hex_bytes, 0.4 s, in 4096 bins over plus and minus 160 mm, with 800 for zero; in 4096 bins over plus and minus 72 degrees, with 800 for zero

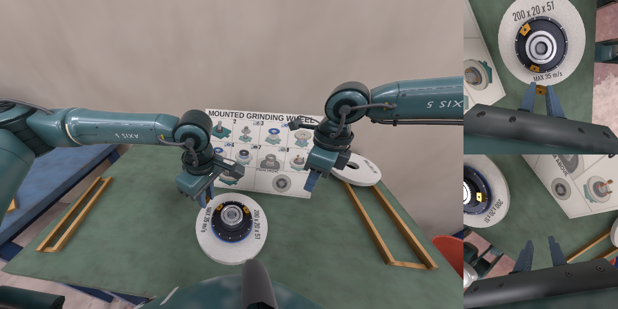R 207 311 277, 1 100 0, 61 -1 79, 30. L -68 354 255, 0 100 1, -53 1 -85, 20. Base. Camera 500, 0 62 78, 100 0 0

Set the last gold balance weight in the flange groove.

800800800800800800B91ADE89E8127FD807C72E71800800800
